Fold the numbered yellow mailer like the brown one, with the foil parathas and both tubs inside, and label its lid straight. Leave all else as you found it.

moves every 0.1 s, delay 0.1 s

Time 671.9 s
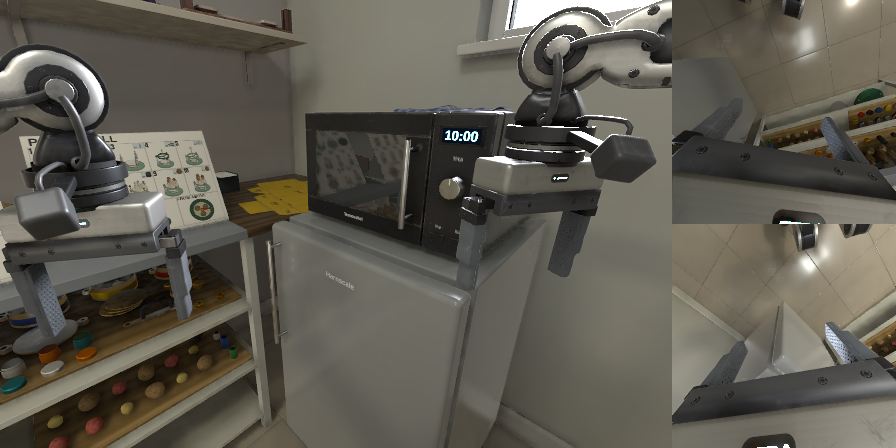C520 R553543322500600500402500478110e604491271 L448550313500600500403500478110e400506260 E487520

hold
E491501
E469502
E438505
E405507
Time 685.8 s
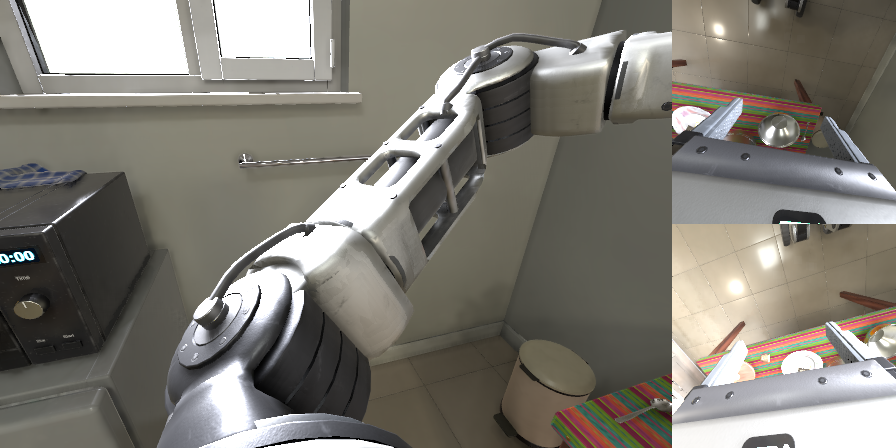C525 R599540174500600500479500598110e550489124 L593548279500600500479500598110e539504329 E578525

B500500462
B500500466
B500500469
B500500473
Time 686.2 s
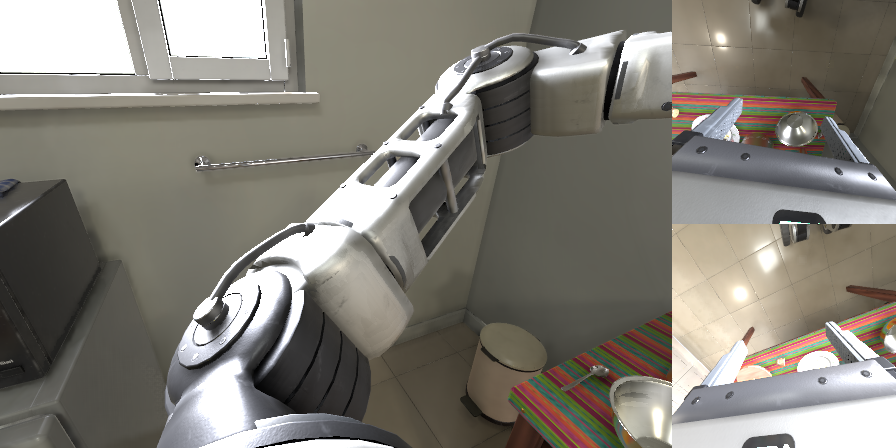C525 R599540174500600500479500598110e549489124 L593548279500600500479500598110e539504329 E578525

R501500500 L499500501 B500500477
B500500481
R500500501 B500500485
R500500501 B500500489
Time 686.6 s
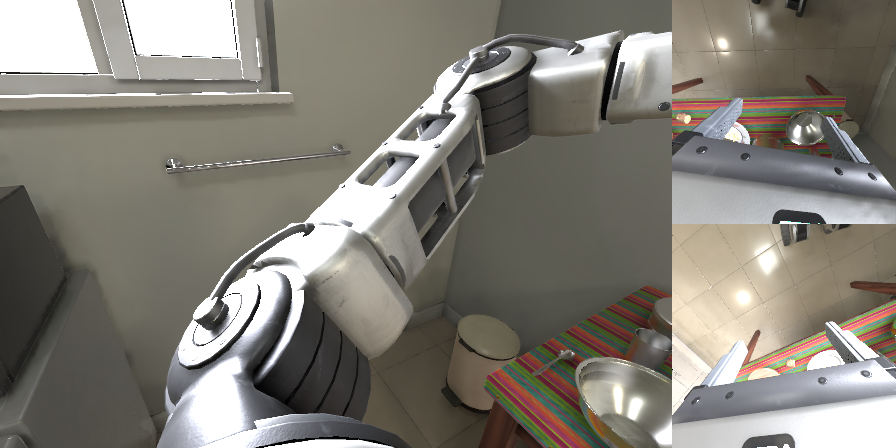C525 R600540174500600500479500598110e549489124 L592548280500600500479500598110e540504329 E578525

B500500493
hold
hold
hold
E495500
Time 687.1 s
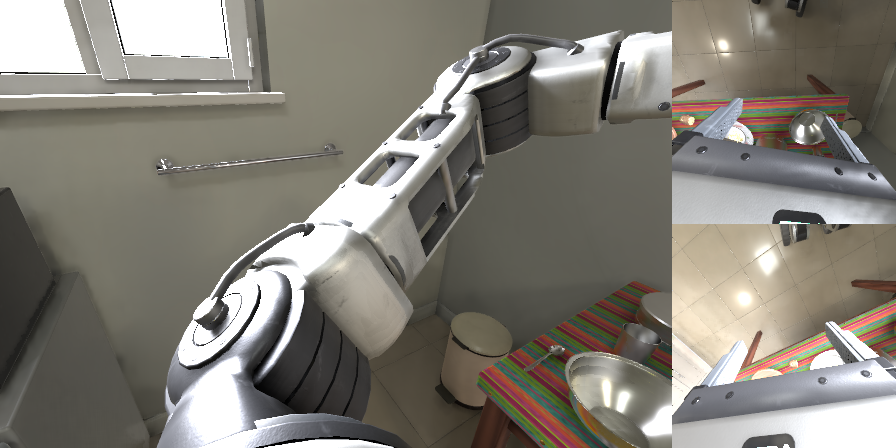C525 R600540174500600500479500598110e548489124 L592548280500600500479500598110e540504328 E578525

E477502
E448505
E416509
E386512
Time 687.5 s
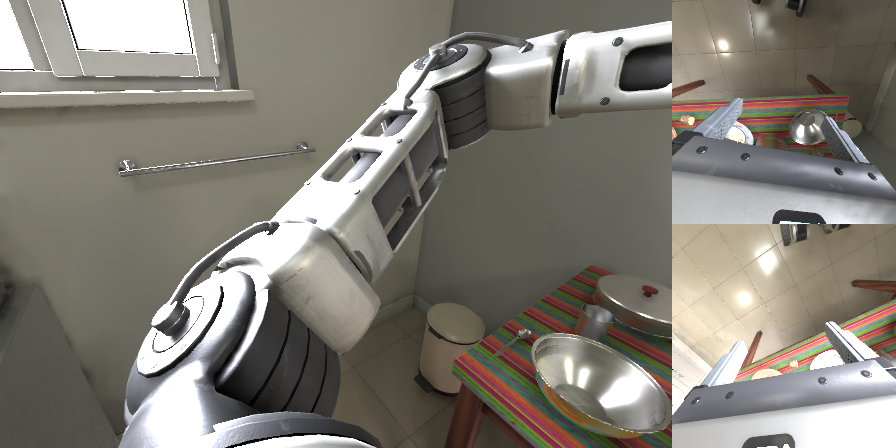C526 R605540187500600500467500594110e561489130 L585548290500600500467500594110e527503332 E571526

E364514
E350515
E346516
E352515
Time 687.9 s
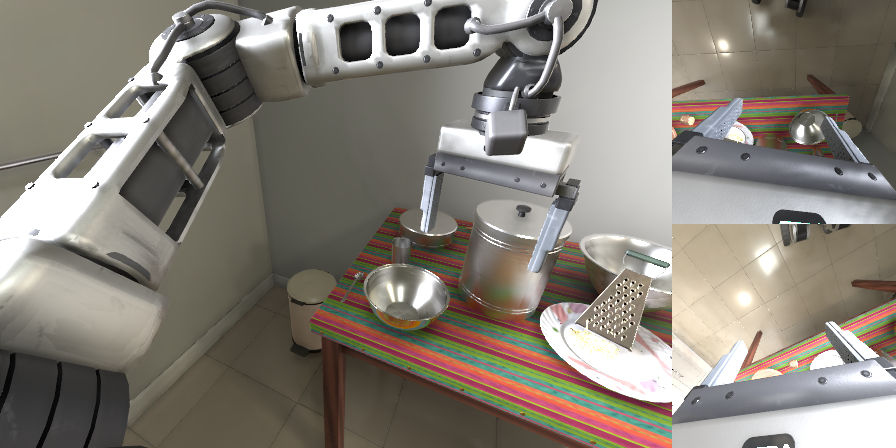C529 R609539250500600500420500561110e604487178 L535546325500600500420500560110e464502328 E537529

E369513
E394511
E426507
hold
